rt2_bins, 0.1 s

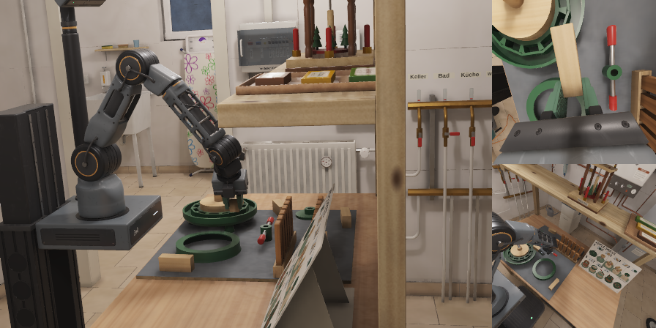R 461 28 130, -1 43 -90, 100 5 1, 27. Base. Camera 874 -1728 657, -20 95 -22, 98 19 -6

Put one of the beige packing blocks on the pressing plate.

0 120 146 128 128 128 126 208 128 128 128
